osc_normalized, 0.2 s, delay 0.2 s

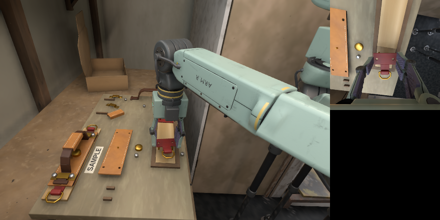R 616 -60 78, 0 0 -100, -100 4 0, 57. Base. Camera 716 332 436, -19 -82 -53, -98 19 6

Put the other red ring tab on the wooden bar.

[0.000, 0.002, -0.035, 0.000, 0.000, -0.040, 0.21, 0.000, 0.000, 0.000]
